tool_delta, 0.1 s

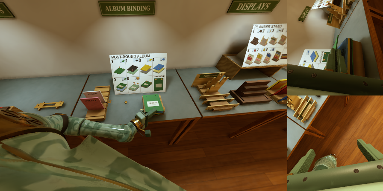R 504 169 -27, 27 90 34, 79 -1 -61, 110. L 63 491 307, 74 10 67, -2 99 -12, 2. Base. Head 26 49. Camera 590, 0 75 66, 100 0 0

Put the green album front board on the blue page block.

R500500500 L499495505503501499498 B500500500 E500500
